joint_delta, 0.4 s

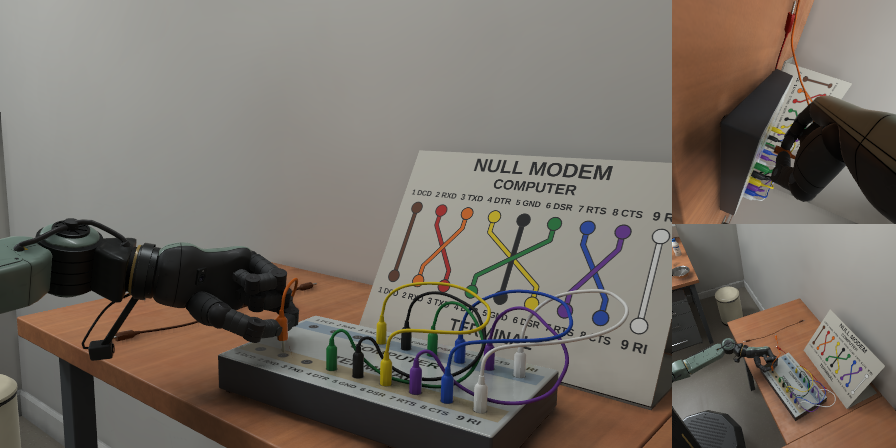R joints 44 -8 101 -72 -49 -3, 267 -470 82, -61 -74 -28, 76 -64 3, 0, tips 24 43 128, 25 67 130, 8 55 75, -13 52 67. Torso joints 695. Base. Camera -465 -399 326, 97 -17 -17, -17 -99 0

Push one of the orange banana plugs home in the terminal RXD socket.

R502503488500500511501t501505498i501494496m500500500r500500499 B500500500
